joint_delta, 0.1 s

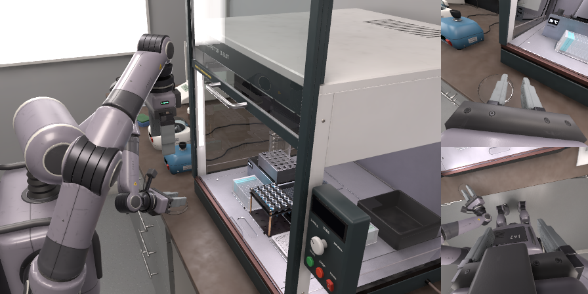R joints 159 6 -117 58 156 -115 50, 333 -75 1320, 0 0 -100, 0 -100 0, 94. L joints 127 8 -140 135 51 -93 -25, 434 195 962, 83 39 -40, 42 -91 -1, 30. Torso joints 334. Camera 137 -917 1732, 34 83 -45, 93 -38 0

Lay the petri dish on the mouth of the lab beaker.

R500500500501500501500500 L440515485461446491488500
